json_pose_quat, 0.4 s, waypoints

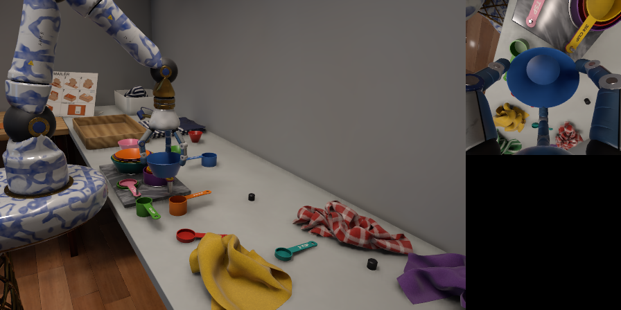R 388 -47 166, -1 0 -100, 100 0 -1, 108, tips 0 -63 146, 52 30 147, -54 31 147. Base. Camera 62 -943 503, 50 80 -33, 85 -52 4
{"arm": {"position": [0.388, -0.047, 0.166], "rotation": [0.005, -0.706, -0.708, 0.005], "gripper": 0.108, "thumb": [0.000, -0.063, 0.146], "index": [0.052, 0.030, 0.147], "middle": [-0.054, 0.031, 0.147]}, "base": [0.000, 0.000, 0.000]}

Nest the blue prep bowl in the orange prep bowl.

{"arm": {"gripper": 0.093, "thumb": [0.000, -0.057, 0.147], "index": [0.045, 0.026, 0.147], "middle": [-0.045, 0.026, 0.148]}, "base": [-0.001, 0.090, 0.000]}
